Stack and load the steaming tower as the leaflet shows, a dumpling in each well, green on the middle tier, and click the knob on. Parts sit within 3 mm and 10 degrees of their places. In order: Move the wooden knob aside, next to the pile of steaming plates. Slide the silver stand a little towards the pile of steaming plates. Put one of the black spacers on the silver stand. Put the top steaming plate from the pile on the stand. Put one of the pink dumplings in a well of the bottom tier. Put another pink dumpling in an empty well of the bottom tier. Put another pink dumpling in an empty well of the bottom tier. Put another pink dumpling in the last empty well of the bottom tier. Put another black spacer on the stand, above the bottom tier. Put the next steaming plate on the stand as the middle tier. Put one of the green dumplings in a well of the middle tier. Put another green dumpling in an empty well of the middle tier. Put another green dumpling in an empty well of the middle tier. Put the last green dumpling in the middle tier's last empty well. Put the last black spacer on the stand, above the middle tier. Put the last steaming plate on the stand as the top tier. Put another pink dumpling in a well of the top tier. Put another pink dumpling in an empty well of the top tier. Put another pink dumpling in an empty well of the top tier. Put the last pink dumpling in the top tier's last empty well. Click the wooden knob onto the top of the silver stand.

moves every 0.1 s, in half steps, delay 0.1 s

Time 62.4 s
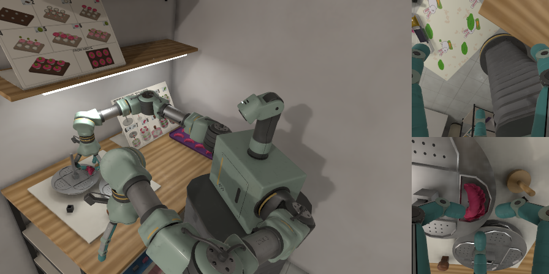C533 R398707476502600498584499554045t500470632i526515633m473515633e457634512 L470655356500600500456500590142t500582647i571459647m429459647e518606305

R609488602500464500500
R623498614500458500500
R628504616501456502500
R629506618501454502500
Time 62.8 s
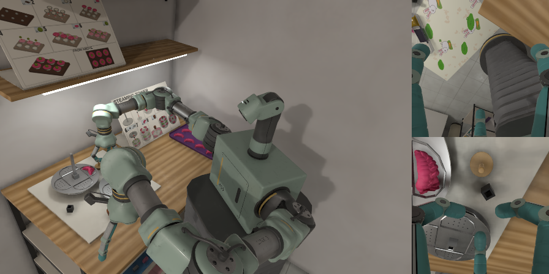C533 R413704491502600498573500569045t500470632i526515633m473515633e472636529 L470655356500600500456500590142t500582647i571459647m429459647e518606305

R629508618500452500500
R630508619500452500500e648560572
R630510619500452500500
R629510618500454500500
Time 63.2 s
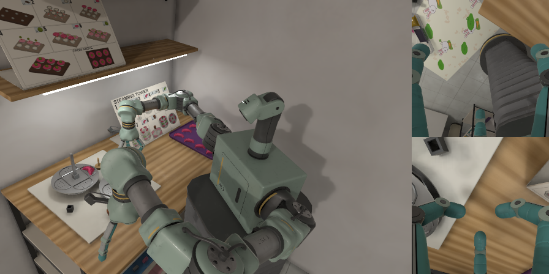C533 R435706510501600499552500585045t500470632i526515633m473515633e496644545 L470655356500600500456500590142t500582647i571459647m429459647e518606305

R630510619500454500500e656524535
R630510619501452502500e653510524
R630510619501452502500e655500514
R630510619503452501500e648490504
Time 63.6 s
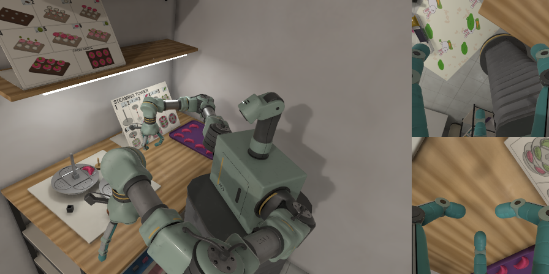C533 R456708530501600498528501596045t500470632i526515633m473515633e523650551 L470655356500600500456500590142t500582647i571459647m429459647e518606305

R630510619502452499500e638480495
R630512619502452499500e630474488
R627512618501454502500e621476481
R627516617501456502500e604478478
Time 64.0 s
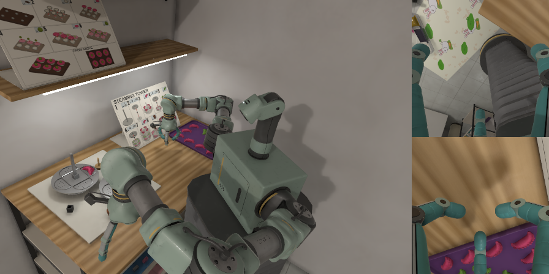C533 R477710549501600499501501600045t500470632i526515633m473515633e547648551 L470655356500600500456500590142t500582647i571459647m429459647e518606305

R618518607501460502500e584482478
R603522594502466499500e564488480
R580528572502474499500e540494487
R554532548502482499500e519494494
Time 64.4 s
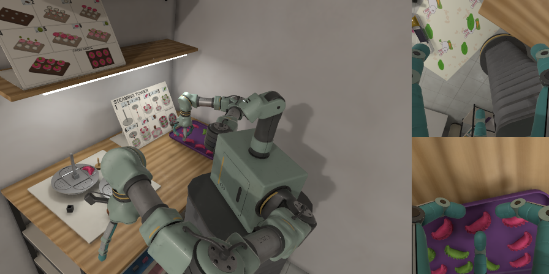C533 R498714569500600499476501597045t500470632i526515633m473515633e565645546 L470654356500600500456500590142t500582647i571459647m429459647e518606305

R532528527e510488498
R516518512
hold
hold
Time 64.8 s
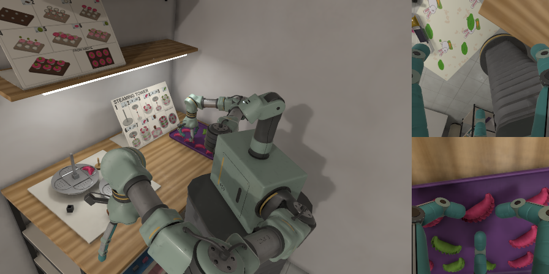C533 R504719573501600500470500595045t500470632i526515633m473515633e566644546 L470655356500600500456500590142t500582647i571459647m429459647e518606305

R502496499
hold
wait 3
R500498500
hold
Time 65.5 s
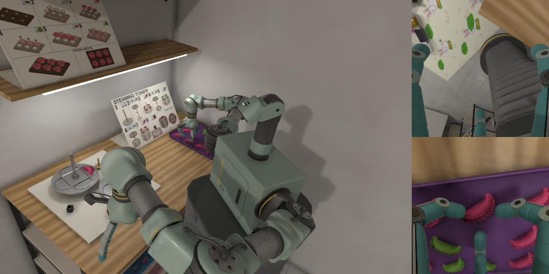C533 R504719574500600500470500595045t500470632i526515633m473515633e566643546 L470655356500600500456500590142t500582647i571459647m429459647e518606306

hold
hold
R496510502501496502500e491496504
R492522506501492502500e479494507
R492530506500492500500e479494507
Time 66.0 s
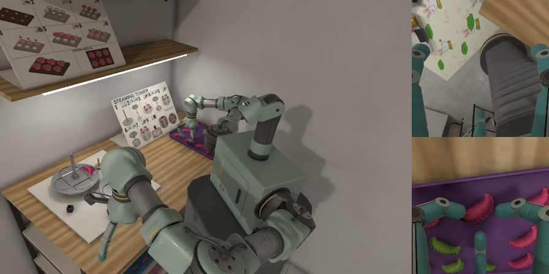C533 R503719574500600500470500595045t500470632i526515633m473515633e566643546 L470655356500600500456500590142t500582647i571459647m429459647e518606306

R495530504500494500500e479498507
R499522503
hold
hold
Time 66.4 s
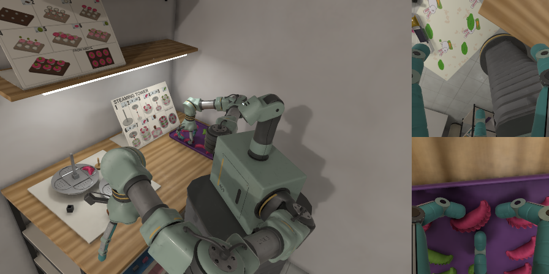C533 R502725575500600500466500594045t500470632i526515633m473515633e562642547 L470655356500600500456500590142t500582647i571459647m429459647e518606306

hold
hold
hold
Rt500506500i493496500m507496500
Rt500510500i490495500m510495500e496492502
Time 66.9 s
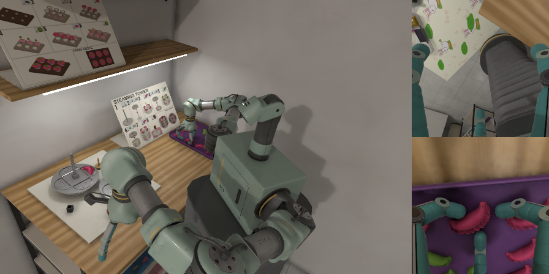C533 R502725575500600500466500594045t500470632i526515633m474515633e562643547 L470655356500600500456500590142t500582647i571459647m429459647e518606306

Rt500505500i494497500m506497500
Rt500503500i496498500m504497500
Rt500502500i498498500m502498500
Rt500503500
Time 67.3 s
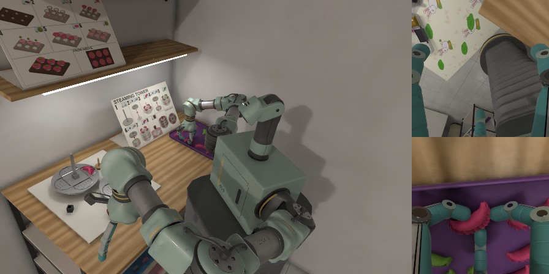C533 R502725575500600500466500594028t500477633i518511633m482511633e562642547 L470655356500600500456500590142t500582647i571459647m429459647e518606306

Rt500499500i499499500m501500500
Rt500502499i496498498m504498498
Ri495498498m505497498
Ri496498498
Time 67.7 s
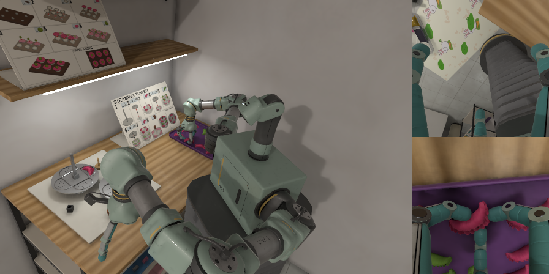C533 R502725575500600500466500594023t500478632i516509632m484509632e562642547 L470655356500600500456500590142t500582647i571459647m429459647e518606306

Rt500502499i497498499
Rt500502499
hold
Rm501499500
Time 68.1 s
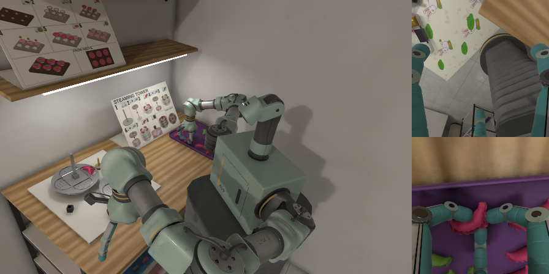C533 R502725575500600500466500594019t500480632i514508631m486508631e562642547 L470655356500600500456500590142t500582647i571459647m429459647e518606306

Rt500501500
Ri500500501
R502490499e496486502 Le498500501
R500472496e496472502 Le500500500
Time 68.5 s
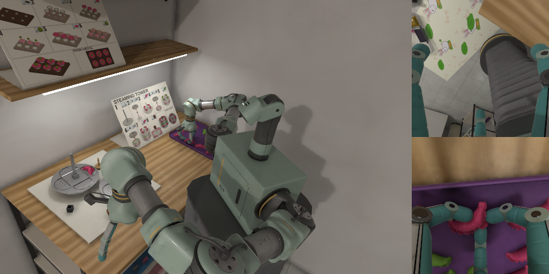C533 R502725575500600500466500594019t500480632i514508632m486508632e562642547 L470655356500600500456500590142t500582647i571459647m429459647e518606306

R489458481500506500500t500501500e492464501
R469454455500518500500e490474502
R444456424500532500500
R420462395500546500500
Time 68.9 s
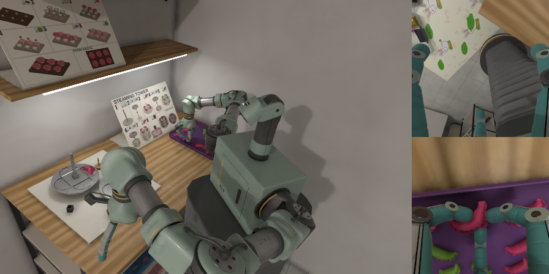C533 R497718569500600500474500597019t500480632i514508633m487508632e560636548 L470654356500600500456500590142t500582647i571459647m429459647e518606306

R405468376500556500500m500500501e437510517
R398474366500562500500e423522519
R397476362499566503500e407532517
R397478362501568502500e392530518
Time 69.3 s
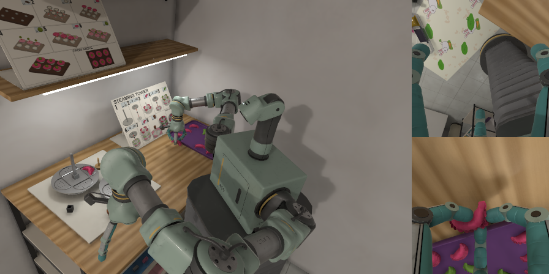C533 R483715551500600500502500600019t500480632i514508633m486508633e553637550 L470655356500600500456500590142t500582647i571459647m429459647e518606306

R397480362501570502500m501499499e375534510
R396480360501570502500e361534503
R396480360499570503500e347530492
R396480360499568503500e338516480
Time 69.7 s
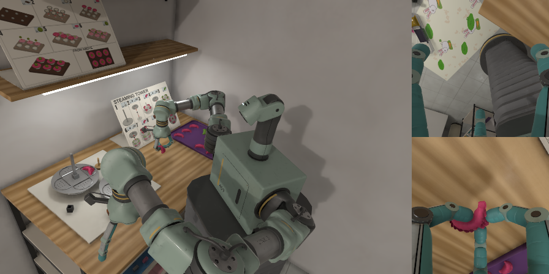C533 R465712529500600501540499592019t500480632i514508633m486508633e534643552 L470655356500600500456500590142t500582647i571459647m429459647e518606306

R396482360499568503500e335510469
R396482360501568502500
R396482360501568502500
R394482361501570502500
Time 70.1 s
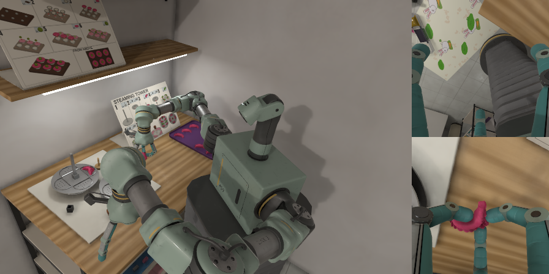C533 R447709506499600501571500570019t500480632i514508633m486508633e507645549 L470655356500600500456500590142t500582647i571459647m429459647e518606306

R394482361499570503500
R394482361499570503500
R393484364499570503500
R391486365498570501500e369478379
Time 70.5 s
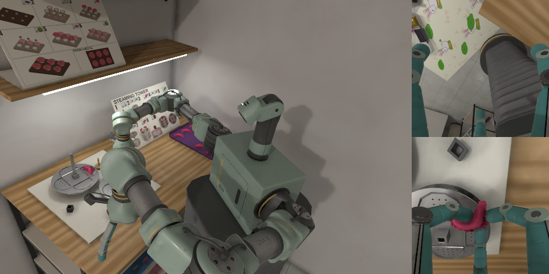C533 R428707484499600502593500537019t500480632i514508633m486508632e480641536 L470655356500600500456500590142t500582647i571459647m429459647e518606306

R393490368498566501500
R394492374496562502500
R403500390498554501500
R416508410498546501500
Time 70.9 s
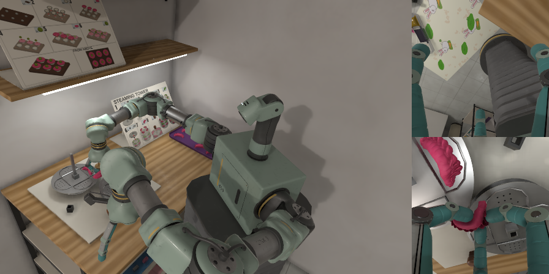C533 R408706461500600501600500497018t500480632i514508633m486508632e456638511 L470655356500600500456500590142t500582647i571459647m429459647e518606306

R439518437498532501500
R466528463
R486528484499508503500
R498518495
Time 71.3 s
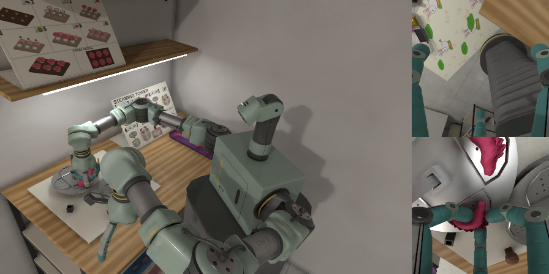C533 R399710453501600500599499483018t500480632i514508633m486508632e451640502 L470655356500600500456500590142t500582647i571459647m429459647e518606306

hold
hold
hold
hold
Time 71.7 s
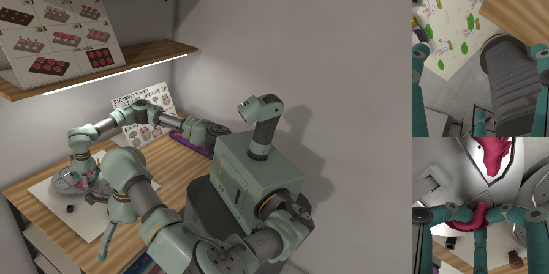C533 R399712453500600500598500483018t500481632i514508633m486508632e450642501 L470655356500600500456500590142t500582647i571459647m429459647e518606306

hold
hold
R504496500
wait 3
Rt500499500i501500500m499500500
Rt500495500i506503500m494503500
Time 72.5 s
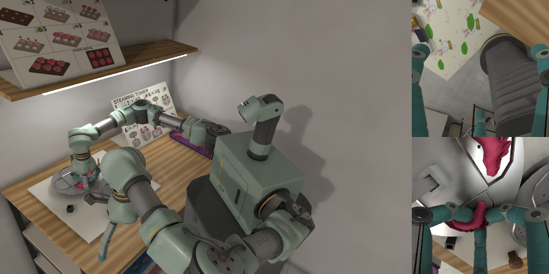C533 R399712453500600500598500483018t500481632i514508633m486508632e450642501 L470655356500600500456500590142t500582647i571459647m429459647e518606306

Rt500491500i511506500m489506500
Rt500490500i511507500m488507500
Rt500494500m492505500
hold
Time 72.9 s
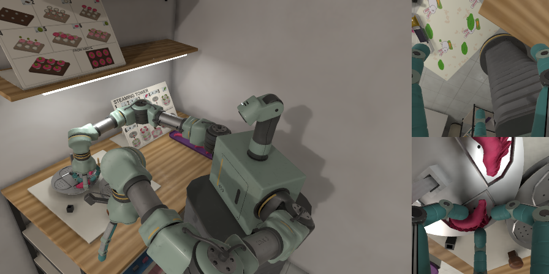C533 R399712453500600500598500483038t500472632i523513633m477513632e450642501 L470655356500600500456500590142t500582647i571459647m429459647e518606306

R504488498
R504470500
R516458506500506500500
R533456516503518501500
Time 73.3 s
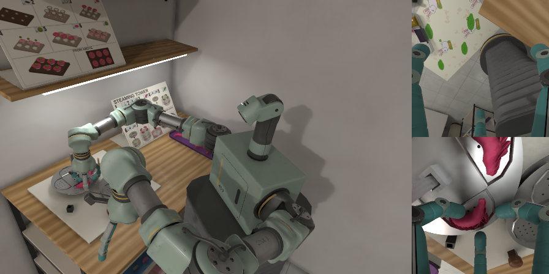C533 R399710453500600500598500483045t500469632i526516633m474515632e450641501 L470655356500600500456500590142t500582647i571459647m429459647e518606306

R564466535503534503500
R592476560505554506500
R609488583503570507500
R614494603503582507500
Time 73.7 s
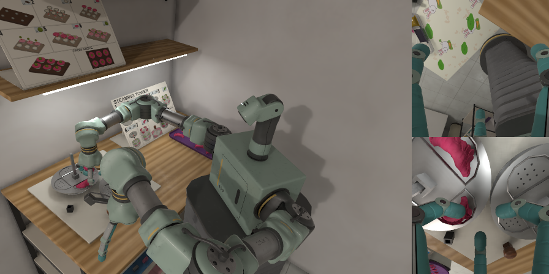C533 R410705459498600502593503463045t500469632i526516633m473515632e458639514 L470655356500600500456500590142t500582647i571459647m429459647e518606306

R608500614501588506500
R601504623500590504500
R596506628498590505500
R592506632497590503500
